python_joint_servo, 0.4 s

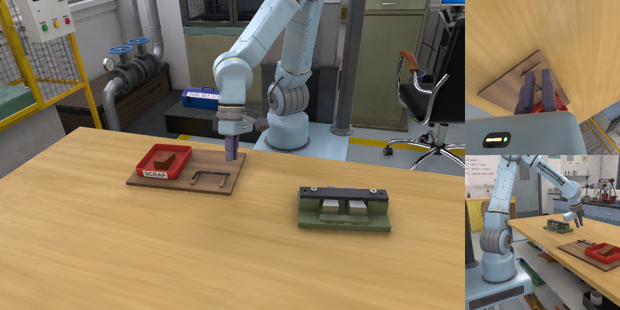R joints -45 19 -64 122 32 42 41, 501 -46 102, 37 4 -93, 92 -17 35, 12. Torso joints 364. Camera 1150 225 549, -78 -32 -53, -34 94 -7
arm.servo_j([-0.781, 0.323, -1.109, 2.126, 0.566, 0.736, 0.719])
arm.gripper.move(0.012)
torso.move(0.364)

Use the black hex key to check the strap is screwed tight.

arm.servo_j([-0.393, 0.243, -0.867, 2.217, 0.843, 0.602, 0.066])
